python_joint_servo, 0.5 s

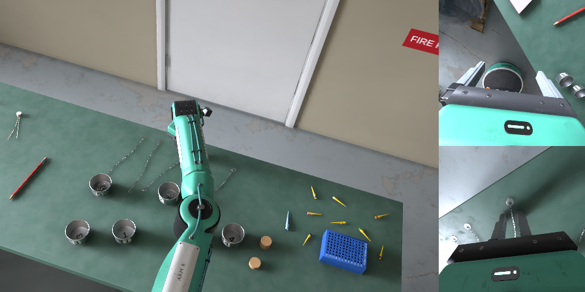R joints 81 45 -78 27 80 -85 -135, 716 -667 13, 2 -5 -100, -89 -45 1, 24. L joints 93 12 -77 72 89 -103 62, 664 8 192, 0 0 -100, 2 -100 0, 110. Torso joints 529. Camera -33 -263 1138, 51 -36 -78, -47 -88 10
right.servo_j([1.417, 0.784, -1.365, 0.467, 1.395, -1.481, -2.356])
right.gripper.move(0.024)
left.servo_j([1.626, 0.208, -1.345, 1.262, 1.547, -1.805, 1.077])
left.gripper.move(0.110)
torso.move(0.529)

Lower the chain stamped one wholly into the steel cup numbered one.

right.servo_j([1.412, 0.821, -1.362, 0.562, 1.394, -1.495, -2.299])
right.gripper.move(0.000)
left.servo_j([1.626, 0.208, -1.344, 1.263, 1.547, -1.806, 1.078])
